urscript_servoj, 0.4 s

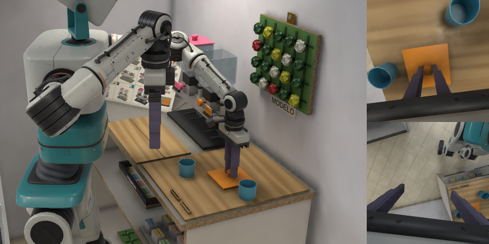R joints 153 74 -115 118 123 -113 47, 301 -345 380, 0 0 -100, 0 100 0, 128. L joints 93 7 -122 62 109 -64 73, 549 64 39, 0 0 -100, -39 92 0, 26. Torso joints 396. Base. Camera 329 -1488 908, 3 91 -40, 100 -3 2
servoj([2.6749, 1.2849, -2.0128, 2.0603, 2.1409, -1.9769, 0.8274]) # right
rq_move(0) # right
servoj([1.6180, 0.1149, -2.1316, 1.0802, 1.8989, -1.1124, 1.2729]) # left
rq_move(202) # left
set_torso([0.396])
set_base([0.000, 0.000, 0.0000])

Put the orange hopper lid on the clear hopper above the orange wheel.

servoj([1.7733, 0.2003, -2.1070, 1.2058, 1.9568, -1.1955, 1.2752]) # left
rq_move(255) # left
set_base([0.000, 0.000, -0.0001])
